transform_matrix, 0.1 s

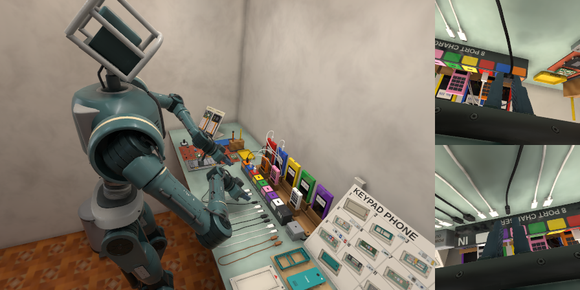R 489 -63 857, 70 -1 -71, 0 100 -1, 16. L 479 136 911, 70 0 -71, 0 100 0, 15. Base. Camera 93 -765 1584, 29 81 -51, 95 -32 3
right matrix: -0.710 -0.002 0.704 0.489 -0.010 1.000 -0.007 -0.063 -0.704 -0.012 -0.710 0.857; gripper: 0.016
left matrix: -0.712 0.000 0.702 0.479 -0.002 1.000 -0.001 0.136 -0.702 -0.002 -0.712 0.911; gripper: 0.015
base: 0.000 0.000 0.000

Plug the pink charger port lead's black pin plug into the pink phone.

right matrix: -0.710 -0.003 0.704 0.490 -0.010 1.000 -0.005 -0.063 -0.704 -0.011 -0.710 0.855
left matrix: -0.712 -0.001 0.702 0.479 -0.002 1.000 0.000 0.136 -0.702 -0.001 -0.712 0.911; gripper: 0.000
